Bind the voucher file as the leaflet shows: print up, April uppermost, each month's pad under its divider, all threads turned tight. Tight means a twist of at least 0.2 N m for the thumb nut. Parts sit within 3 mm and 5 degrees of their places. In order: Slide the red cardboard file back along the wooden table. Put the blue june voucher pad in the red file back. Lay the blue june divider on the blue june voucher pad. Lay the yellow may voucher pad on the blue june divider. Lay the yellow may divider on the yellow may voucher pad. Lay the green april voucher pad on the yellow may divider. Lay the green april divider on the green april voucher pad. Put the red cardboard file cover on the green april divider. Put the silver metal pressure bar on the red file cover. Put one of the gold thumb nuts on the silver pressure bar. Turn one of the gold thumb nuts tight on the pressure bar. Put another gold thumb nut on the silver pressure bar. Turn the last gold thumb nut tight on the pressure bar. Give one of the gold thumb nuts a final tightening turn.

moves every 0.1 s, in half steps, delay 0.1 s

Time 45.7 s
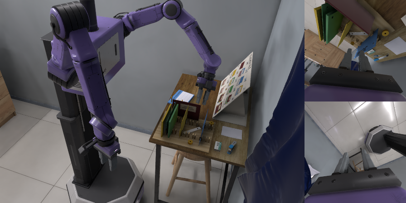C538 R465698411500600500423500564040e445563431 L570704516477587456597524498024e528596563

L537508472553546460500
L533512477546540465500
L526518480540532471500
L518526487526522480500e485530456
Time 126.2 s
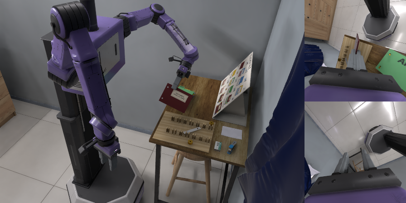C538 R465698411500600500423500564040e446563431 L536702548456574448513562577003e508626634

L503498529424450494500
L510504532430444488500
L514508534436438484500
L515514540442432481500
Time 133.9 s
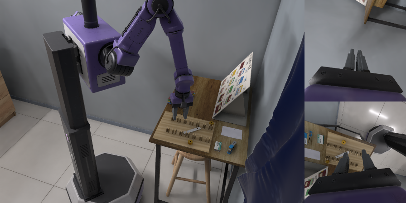C538 R538698481500600500402500482040e511563481 L447727646594500534500600499011e385647652

R499500497
L503500499
L501500498
hold
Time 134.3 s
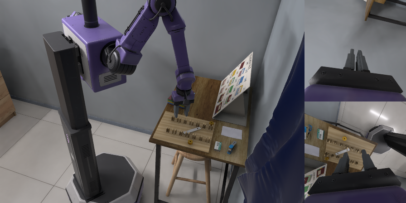C538 R540698486500600500402500478040e512563483 L442727647592500538500600499011e381647651

hold
hold
R502504505503492506496
R504510509507484513500
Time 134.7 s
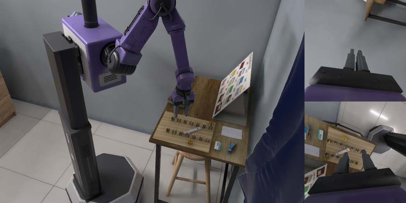C538 R540698486500600500402500478040e512563483 L442727647592500538500600499011e382648651

R508516515513470523500
R509522521516460529500
R510528528522450536500
R513532532526442541500
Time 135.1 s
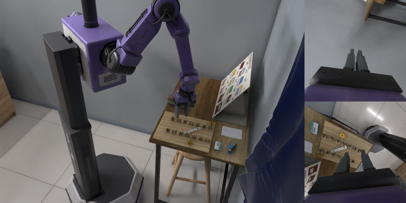C538 R541700488489599505407492465036e517567477 L442727647592500538500600499011e382648651

R518534534530434538500
R522538536533430531500
R525540538536426521500
R529542540538424513500
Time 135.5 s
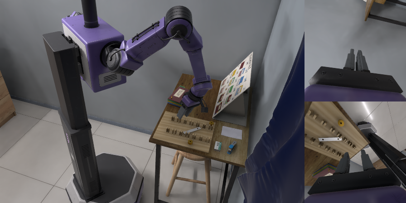C538 R544705494466593511428481433036e528580467 L442727647592500538500600499011e382648651

R531544539536424501500e544578485
R536546539533424488500
R538548538530424477500
R539548537525424470500
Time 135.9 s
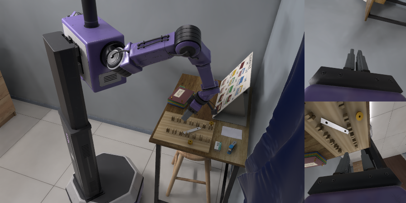C538 R548712500457589512463495407036e536593463 L442727647592500538500600499011e382647651

R540548535516426461500
R541544533508430455500
R540540530504434450500
R537536529499438450500
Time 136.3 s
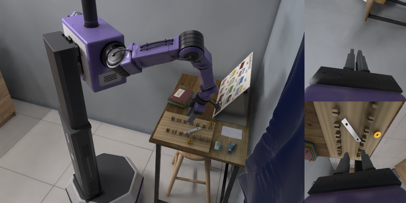C538 R555720505470595506505508400036e540598467 L442727647592500538500600499011e382648651

R533536524499448454500
R525538520499458463500
R517540516500472475500
R509538509501484485500
